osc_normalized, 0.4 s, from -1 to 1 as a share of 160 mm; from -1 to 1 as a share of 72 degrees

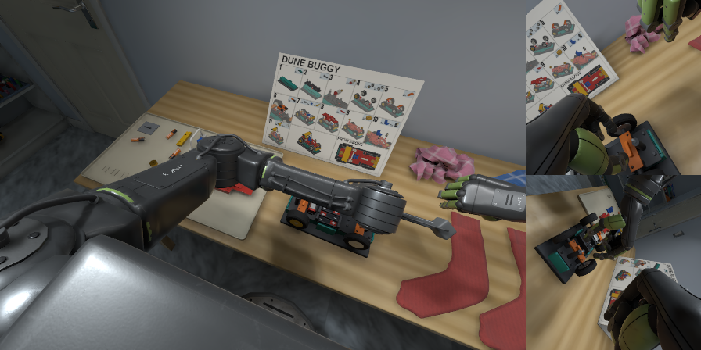R 475 -270 159, 43 17 -89, -7 99 16, 0, tips 21 44 80, 17 48 124, 6 43 75, -10 40 66, -22 39 60. L 412 -119 106, -1 -10 -100, -100 4 0, 18, tips 15 -24 124, 15 -70 125, 6 -44 74, -10 -41 66, -22 -39 60. Base. Head 22 55. Camera 90 24 625, 53 22 -82, 38 -93 0

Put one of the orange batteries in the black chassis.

[-0.001, 0.002, 0.001, 0.000, 0.000, 0.000, 1.00, 0.000, 0.000, 0.000, 0.000, 0.000, 0.000, 0.000, 0.000, 0.000, 0.000, 0.000, 0.000, 0.000, 0.000, 0.000, 0.077, 0.450, 0.062, 0.042, 0.000, -0.009, 0.16, 0.000, 0.057, 0.000, 0.000, -0.057, 0.000, 0.000, 0.000, 0.000, 0.000, 0.000, 0.000, 0.000, 0.000, 0.000, 0.000, 0.000, 0.000, 0.000, 0.000]
